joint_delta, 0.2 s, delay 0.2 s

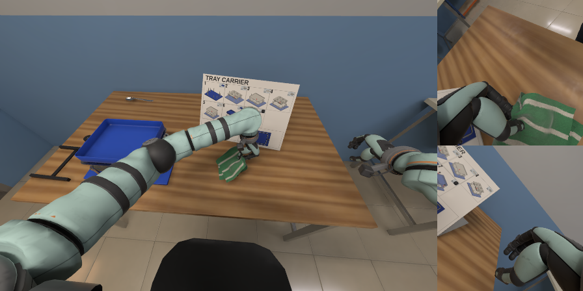R joints -3 66 14 136 56 -82 73, 436 -393 210, 34 -7 -94, 92 -19 35, 25, tips 13 21 104, 18 58 105, 3 58 106. L joints 74 7 -57 63 96 -104 6, 481 -67 73, -1 47 -88, 0 88 47, 0, tips 13 -23 104, 17 -35 103, 5 -35 104. Torso joints 243. Base. Head 4 44. Camera 139 3 582, 62 5 -78, 7 -100 -1

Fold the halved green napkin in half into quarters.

R501501499500502497503499t500500500i500501500m500500500 L508414491364443603414500t502478492i498512493m499505497 B500500500 E499500
